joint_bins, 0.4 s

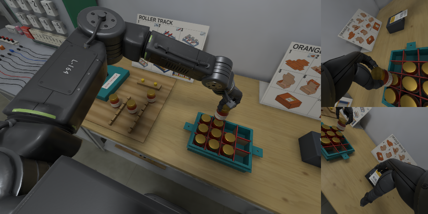R joints 46 122 -54 128 109 -37 -6, 356 -423 243, 0 0 -100, 97 25 0, 81, tips 13 -10 103, 18 89 104, 3 90 105, -11 90 102, -24 88 86. L joints 100 17 -110 98 70 -44 48, 517 -70 165, 0 0 -100, -70 71 0, 33, tips 13 -14 105, 20 -60 106, 5 -61 106, -8 -36 47, -18 -35 43. Torso joints 722. Base. Head 23 52. Camera 122 27 585, 56 24 -79, 39 -92 0

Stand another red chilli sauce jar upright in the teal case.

128 128 129 129 127 128 129 255 128 128 128 128 128 128 128 128 128 128 128 128 128 128 128 114 108 128 111 115 128 137 59 128 128 128 128 128 128 128 128 128 128 128 128 128 128 128 128 128 128 128 128 128
